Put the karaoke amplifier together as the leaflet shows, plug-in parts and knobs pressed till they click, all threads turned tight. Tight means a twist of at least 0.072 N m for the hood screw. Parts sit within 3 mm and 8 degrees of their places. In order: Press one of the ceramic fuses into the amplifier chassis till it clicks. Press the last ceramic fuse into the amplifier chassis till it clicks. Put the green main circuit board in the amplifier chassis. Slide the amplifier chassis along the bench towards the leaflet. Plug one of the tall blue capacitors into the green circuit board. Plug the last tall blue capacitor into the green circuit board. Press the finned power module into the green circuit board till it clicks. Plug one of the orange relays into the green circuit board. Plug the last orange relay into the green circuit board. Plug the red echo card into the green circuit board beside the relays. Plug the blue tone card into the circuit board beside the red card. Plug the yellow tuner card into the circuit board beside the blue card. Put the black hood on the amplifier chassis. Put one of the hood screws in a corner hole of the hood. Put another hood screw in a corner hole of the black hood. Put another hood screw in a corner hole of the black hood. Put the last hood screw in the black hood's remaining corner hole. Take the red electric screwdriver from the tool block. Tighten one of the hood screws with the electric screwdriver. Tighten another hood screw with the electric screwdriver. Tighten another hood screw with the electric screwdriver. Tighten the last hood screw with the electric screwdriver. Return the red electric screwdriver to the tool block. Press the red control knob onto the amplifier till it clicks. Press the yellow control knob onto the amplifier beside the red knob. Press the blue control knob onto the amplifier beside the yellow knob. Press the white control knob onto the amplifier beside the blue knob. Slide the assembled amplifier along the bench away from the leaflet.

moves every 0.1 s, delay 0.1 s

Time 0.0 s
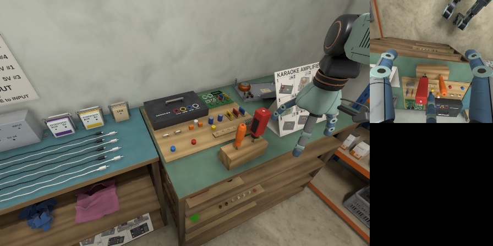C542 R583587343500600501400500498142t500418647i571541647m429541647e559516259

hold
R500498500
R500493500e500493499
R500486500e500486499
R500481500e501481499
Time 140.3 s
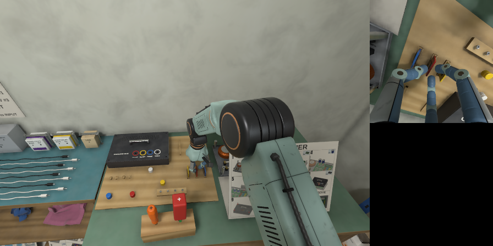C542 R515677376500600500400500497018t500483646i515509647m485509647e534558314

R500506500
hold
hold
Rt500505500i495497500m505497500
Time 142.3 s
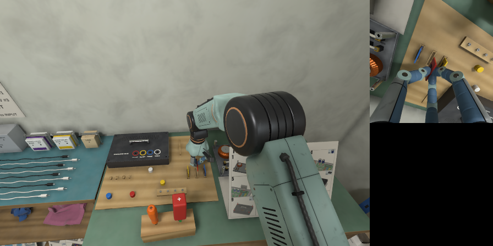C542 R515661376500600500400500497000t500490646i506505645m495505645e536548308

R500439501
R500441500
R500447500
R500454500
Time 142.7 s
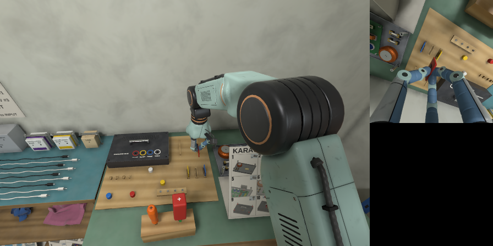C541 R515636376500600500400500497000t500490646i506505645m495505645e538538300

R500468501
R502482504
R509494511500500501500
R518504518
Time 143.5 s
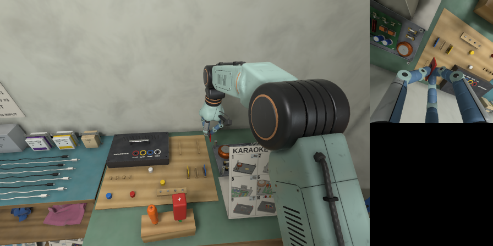C542 R532632391498600499400498496000t500490646i506505645m495505645e546546308

R551520526501499501500
R553522521501499501500
R553523516501499502500
R554525511
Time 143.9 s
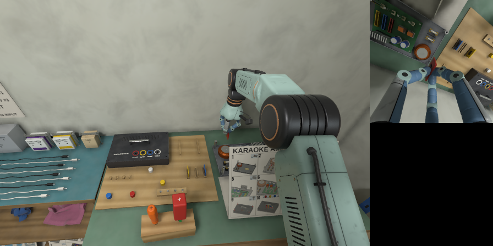C542 R555641400495600500400495494000t500491646i506505645m495505645e557557316

R555526506501499501500
R553528502500499501500
R552531498500499501500
R549533495501499501500
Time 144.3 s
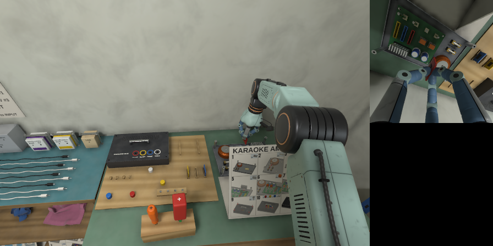C542 R578654402493600499401493492000t500491646i506505645m495505645e569567320

R542535494501499501500
R531535494
R519529495
R509521498
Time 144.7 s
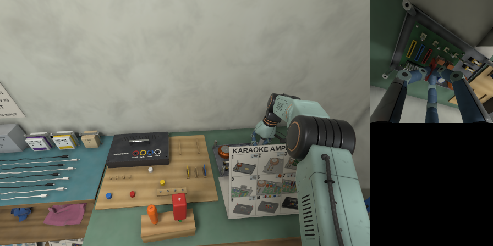C542 R592668399492600500401492491000t500491646i506505645m495505645e577574321

R503511499
R500504500
hold
hold
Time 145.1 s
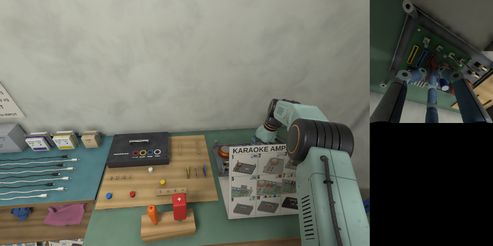C542 R593672399492600500401492491000t500491646i506505645m495505645e577576322

R500503500501501500500t500521487i476485480m524484480
R500507500501503499500t500529479i468480468m532479468
R500509500t500530478i467479466m532479466
R500509500m532479466
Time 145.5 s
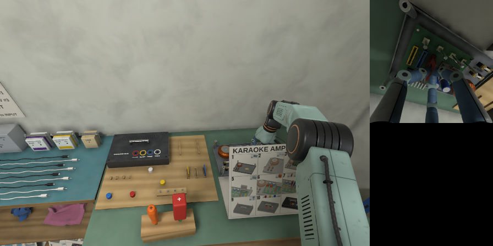C542 R593674400493600501400493494000t500491645i505505645m496506645e577576322

R500509500
R501510500
R501513499m532478466
R501514499500500500500
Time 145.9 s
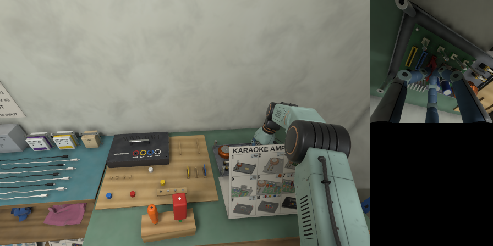C541 R593676400493600502400493494000t500492645i505505645m496506645e578578323

R500512500
R500510499
hold
hold
R501506499t500515491i481488486m519487486
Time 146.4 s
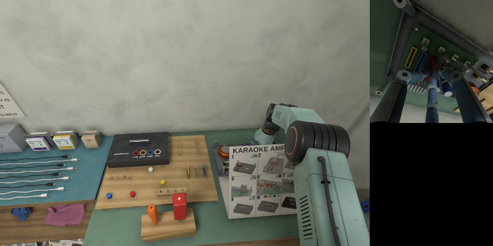C541 R593677400493600502400493494000t500492645i505506645m496506645e578578323

R501502499t500500501i499500500m501500500
R500499499499500496500t500498500i502501500m498501500
R498497499498500493500t500496500i503502500m497502500
R498497500498500495500t500494500i505502500m494502500
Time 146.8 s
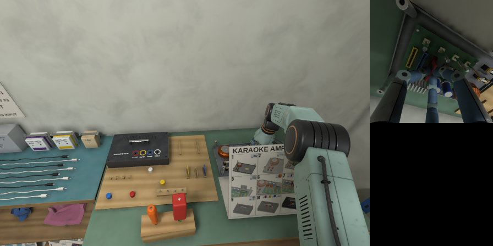C542 R593676399498600501400498494005t500488646i508507645m493508646e576577322

Rt500493500i506502500m494501500
R500500500t500495501i506501501m494501501
Rt500498501m496500501
R500499500
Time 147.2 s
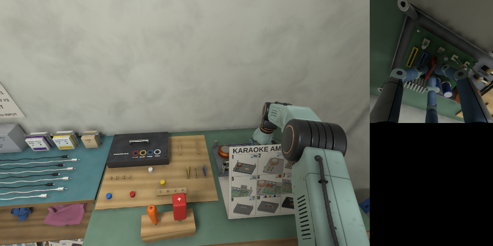C542 R593675399500600500400500494017t500482646i514509646m487509646e575577322

R500491500
R499483500m499500500
R497483500500503500500
R494488501500507500500
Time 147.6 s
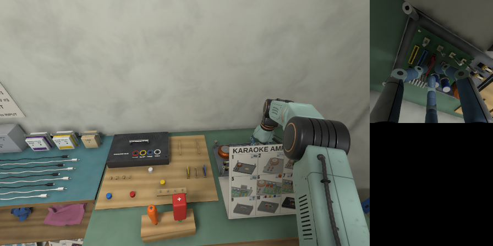C541 R592670400500600500400500496018t500482647i514509646m486509646e574573321

R487492504500514500500
R480493506500522499500
R473494506500531499500
R468495505500537500500
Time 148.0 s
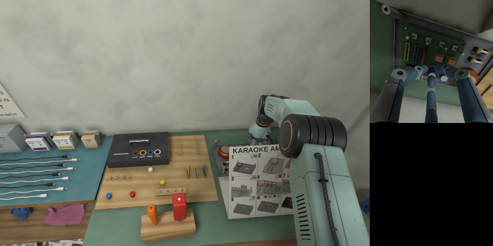C542 R584666402500600500404500528018t500482647i514509646m485509646e570572322

R465496503500540500500
R465497502500541500500
R467498500500541500500
R467499498500542500500
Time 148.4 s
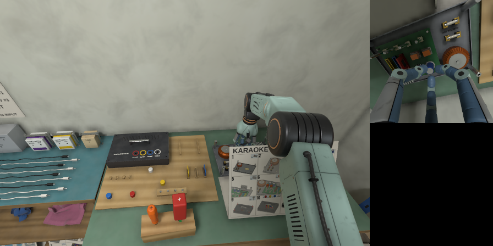C542 R569665402500600500438500579018t500482647i514509646m485509646e562570322

R468499496500541500500
R468499493500541500500
R469499491500542500500
R470499489501541500500
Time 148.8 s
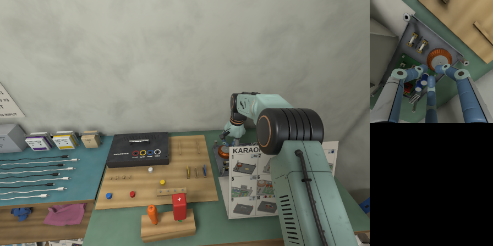C542 R553665399500600500504500600018t500482647i514509646m485509646e555566320

R471500487500541500500
R471500485500542500500
R472501482500542500500
R473500481500541500500
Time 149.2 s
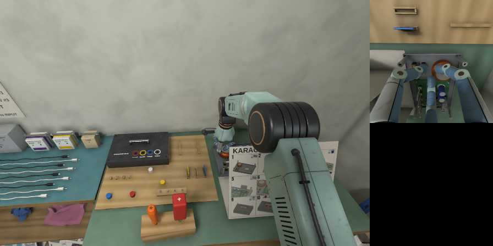C542 R542665393500600500556500583018t500482647i514509646m485509646e549559317

R474500478500541500500
R475501476500541500500
R477501476500538500500
R479501477500534500500
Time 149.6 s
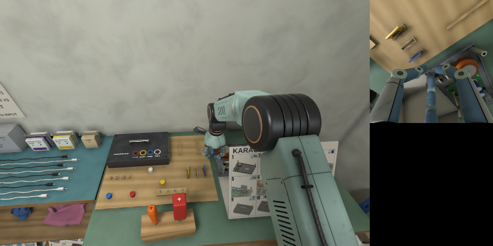C542 R531665383500600500593500536018t500482647i514509646m485509646e544552312

R484501481500527500500
R489502487500519500500
R495507493500510500500
R498511498
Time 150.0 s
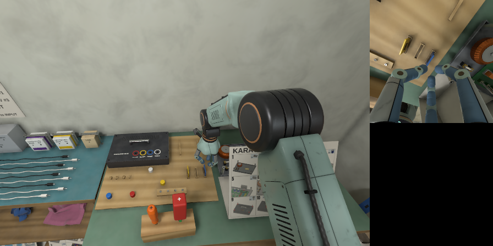C541 R526667377500600500600500507018t500482647i514509646m485509646e541550310

R500508500
R500503500
hold
hold
R500490500
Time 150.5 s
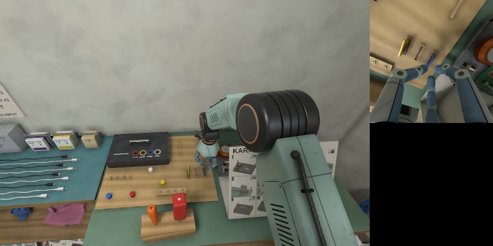C542 R526669376500600500600500507018t500482647i514509646m485509646e541551311

R500479500500501500500
R500470500
R500467500
R500471500
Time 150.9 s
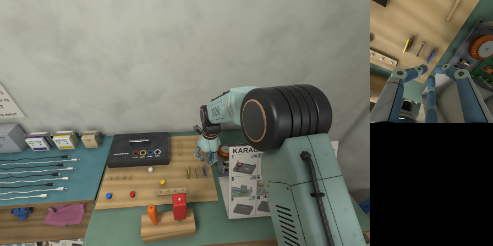C542 R526657376500600501600500506018t500482647i514509646m485509646e542545306

R500479500
R500489500
hold
hold
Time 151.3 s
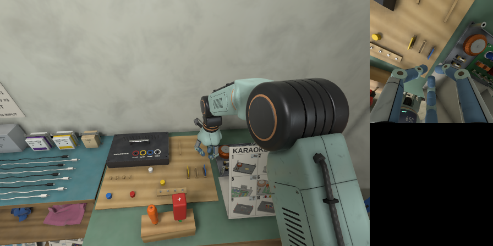C542 R526651376500600500600500506018t500482647i514509646m485509646e542542304

hold
R500509501
R500519501
R500529502500499500500
R500534501
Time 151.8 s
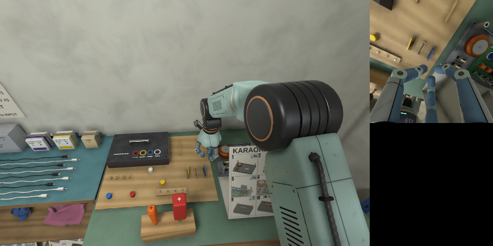C542 R526657377500600500600500506018t500482647i514509646m485509646e542546307

R500530501
R500522500
R500511500
R500504500
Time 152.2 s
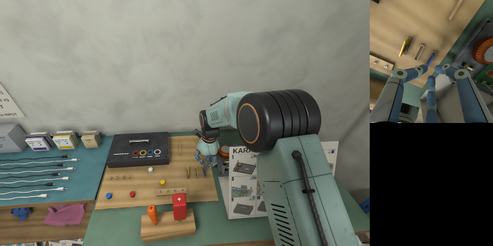C542 R526668377500600500600500507018t500482647i514509646m485509646e541551311

hold
hold
R500490500
R500479500
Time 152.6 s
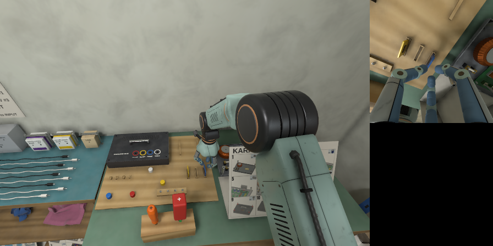C542 R526668377500600500600500507018t500482647i514509646m485509646e541550310

R500470499
R500466500
R500471500
R500480500
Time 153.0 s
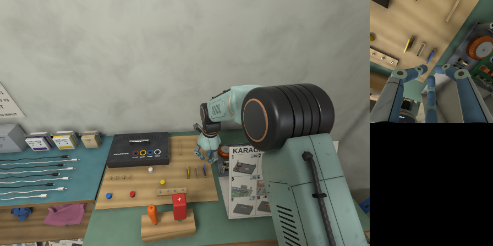C541 R526655377500600501600500507018t500482647i514509646m485509646e542544306

R500489500
hold
hold
hold
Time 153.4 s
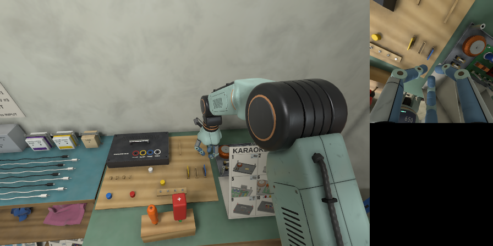C542 R526651377500600500600500507018t500482647i514509646m485509646e542542305

R500509500
R500520500
R500530500499499500500
R500534500
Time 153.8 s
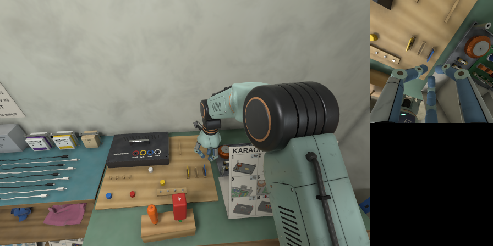C542 R526661377500600499600500508018t500482647i514509646m485509646e542546308

R500530500
R500521499
R500511499
hold
